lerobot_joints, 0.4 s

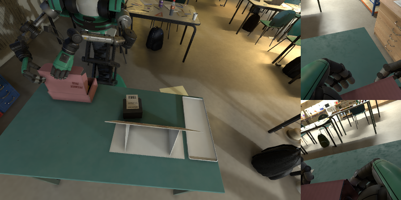R joints 51 41 -39 92 70 -40 54, 636 -89 967, 10 85 -52, 99 -11 0, 3, tips 14 39 122, 22 56 125, 4 59 125, -13 62 123, -27 57 110. L joints 84 26 -61 80 69 -71 62, 621 -6 1019, -16 -53 -83, -98 -1 20, 53, tips 13 -10 125, 21 -78 125, 4 -78 125, -12 -78 122, -28 -81 109. Torso joints 231. Base. Camera 1165 472 1557, -62 6 -78, -7 99 13
{"right_j1.pos": 50.7, "right_j2.pos": 40.7, "right_j3.pos": -39.3, "right_j4.pos": 92.4, "right_j5.pos": 70.4, "right_j6.pos": -40.0, "right_j7.pos": 53.8, "right_grip.pos": 3, "right_thumb_x.pos": 14.4, "right_thumb_y.pos": 39.1, "right_thumb_z.pos": 122.4, "right_index_x.pos": 21.6, "right_index_y.pos": 56.0, "right_index_z.pos": 124.8, "right_middle_x.pos": 3.9, "right_middle_y.pos": 58.7, "right_middle_z.pos": 124.5, "right_ring_x.pos": -12.5, "right_ring_y.pos": 61.5, "right_ring_z.pos": 122.6, "right_little_x.pos": -27.2, "right_little_y.pos": 56.8, "right_little_z.pos": 109.6, "left_j1.pos": 83.8, "left_j2.pos": 25.7, "left_j3.pos": -61.4, "left_j4.pos": 80.0, "left_j5.pos": 68.9, "left_j6.pos": -70.6, "left_j7.pos": 62.4, "left_grip.pos": 55, "left_thumb_x.pos": 13.4, "left_thumb_y.pos": -10.4, "left_thumb_z.pos": 124.9, "left_index_x.pos": 21.5, "left_index_y.pos": -78.1, "left_index_z.pos": 125.2, "left_middle_x.pos": 4.0, "left_middle_y.pos": -78.3, "left_middle_z.pos": 125.2, "left_ring_x.pos": -12.1, "left_ring_y.pos": -78.5, "left_ring_z.pos": 121.9, "left_little_x.pos": -27.8, "left_little_y.pos": -80.7, "left_little_z.pos": 109.3, "t1.pos": 231.2, "forward.pos": 0.0, "left.pos": 0.0, "turn_left.pos": 0.0}

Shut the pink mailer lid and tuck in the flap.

{"right_j1.pos": 51.3, "right_j2.pos": 39.9, "right_j3.pos": -39.5, "right_j4.pos": 90.8, "right_j5.pos": 72.3, "right_j6.pos": -40.2, "right_j7.pos": 51.4, "right_grip.pos": 9, "right_thumb_x.pos": 14.3, "right_thumb_y.pos": 36.1, "right_thumb_z.pos": 122.1, "right_index_x.pos": 22.0, "right_index_y.pos": 60.7, "right_index_z.pos": 124.6, "right_middle_x.pos": 3.8, "right_middle_y.pos": 63.9, "right_middle_z.pos": 124.5, "right_ring_x.pos": -12.5, "right_ring_y.pos": 66.7, "right_ring_z.pos": 122.5, "right_little_x.pos": -27.2, "right_little_y.pos": 62.1, "right_little_z.pos": 109.6, "left_j1.pos": 86.4, "left_j2.pos": 20.2, "left_j3.pos": -61.5, "left_j4.pos": 69.0, "left_j5.pos": 74.1, "left_j6.pos": -77.5, "left_j7.pos": 58.6, "left_grip.pos": 52, "left_thumb_x.pos": 10.1, "left_thumb_y.pos": -13.6, "left_thumb_z.pos": 123.4, "left_index_x.pos": 21.4, "left_index_y.pos": -78.3, "left_index_z.pos": 125.2, "left_middle_x.pos": 4.0, "left_middle_y.pos": -78.5, "left_middle_z.pos": 125.2, "left_ring_x.pos": -12.1, "left_ring_y.pos": -78.7, "left_ring_z.pos": 121.9, "left_little_x.pos": -27.8, "left_little_y.pos": -80.1, "left_little_z.pos": 109.3, "t1.pos": 231.0, "forward.pos": -0.1, "left.pos": 0.1, "turn_left.pos": 0.0}
